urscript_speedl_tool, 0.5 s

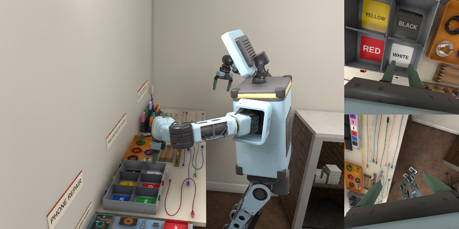R 367 532 1942, -15 98 -9, 91 17 39, 110. L -71 766 1323, -11 99 1, 11 0 99, 33. Base. Camera 872, 1 35 93, 100 -3 0

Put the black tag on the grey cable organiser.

speedl(in_tool([0.000, 0.000, 0.000, 0.00, 0.00, 0.00]), a=5) # right
rq_move(0) # right
speedl(in_tool([-0.141, 0.186, -0.013, 0.00, 0.36, 0.00]), a=5) # left
rq_move(162) # left
set_base([0.000, 0.000, 0.000])
